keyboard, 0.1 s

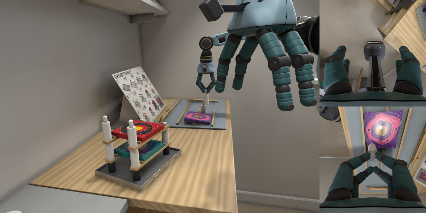R 219 217 1073, 0 100 1, -96 0 27, 6, tips 18 -11 130, 19 12 131, -19 7 129, -19 -4 129. L 140 70 321, 0 100 0, -34 0 94, 112, tips 19 66 131, 19 -66 131, -19 -66 131, -19 66 131. Base. Camera 372, -2 26 96, 100 6 0

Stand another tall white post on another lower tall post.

R> a15 r6 s24 x6
